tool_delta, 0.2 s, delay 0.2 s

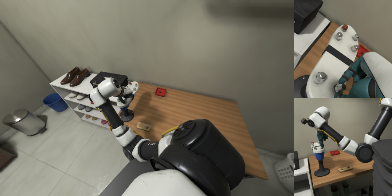R -142 476 439, -1 100 0, 33 0 94, 6, tips 13 31 124, 16 62 126, 7 44 63, -10 42 56, -22 42 51. Base. Head -47 45. Camera 687, 1 72 70, 100 -1 0

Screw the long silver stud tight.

R500501500500499416506t500495500i499503500m500499503r500499503l501499502 B500500500 E500500
